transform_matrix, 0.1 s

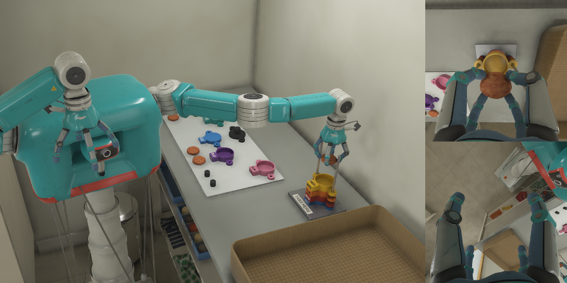R 346 -78 1313, 0 0 -100, 0 100 0, 126, tips 0 -73 123, 72 0 123, 0 72 123, -72 0 123. L 378 707 1060, -1 0 -100, 80 60 -1, 48, tips 0 30 123, 31 0 123, 0 -31 123, -31 0 123. Base. Camera 1299 -241 1925, -74 40 -54, 47 88 0
right matrix: -1.000 0.001 -0.001 0.346 0.001 1.000 0.001 -0.078 0.001 0.001 -1.000 1.313; gripper: 0.126; thumb: 0.000 -0.073 0.123; index: 0.072 0.000 0.123; middle: 0.000 0.072 0.123; ring: -0.072 0.000 0.123
left matrix: -0.595 0.804 -0.009 0.378 0.804 0.595 -0.005 0.707 0.002 -0.010 -1.000 1.060; gripper: 0.048; thumb: 0.000 0.030 0.123; index: 0.031 0.000 0.123; middle: 0.000 -0.031 0.123; ring: -0.031 0.000 0.123
base: 0.000 0.000 0.000

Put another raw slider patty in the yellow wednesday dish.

right matrix: -1.000 0.001 -0.001 0.346 0.001 1.000 0.000 -0.078 0.001 0.000 -1.000 1.313
left matrix: -0.594 0.804 -0.005 0.378 0.804 0.594 -0.002 0.707 0.002 -0.006 -1.000 1.011; gripper: 0.033; thumb: 0.000 0.026 0.122; index: 0.024 0.000 0.121; middle: 0.001 -0.023 0.121; ring: -0.025 0.000 0.122
